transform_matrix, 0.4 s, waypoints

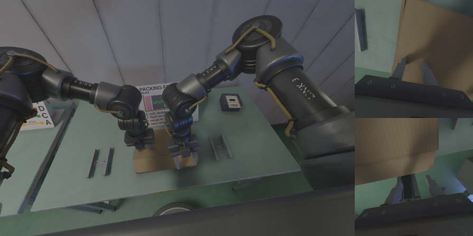R 312 -71 172, -39 -11 -91, 9 -99 8, 60. L 418 102 141, 0 -1 -100, 1 -100 1, 40. Camera 125 -10 703, 62 -8 -78, -13 -99 0
right matrix: 0.916 0.091 -0.390 0.312 0.052 -0.993 -0.110 -0.071 -0.398 0.080 -0.914 0.172; gripper: 0.060
left matrix: 1.000 0.013 0.003 0.418 0.013 -1.000 -0.006 0.102 0.003 0.006 -1.000 0.141; gripper: 0.040

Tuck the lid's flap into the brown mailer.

right matrix: 0.868 0.008 -0.497 0.292 0.012 -1.000 0.005 -0.044 -0.497 -0.010 -0.868 0.145
left matrix: 1.000 0.014 0.003 0.418 0.014 -1.000 -0.007 0.102 0.003 0.007 -1.000 0.141
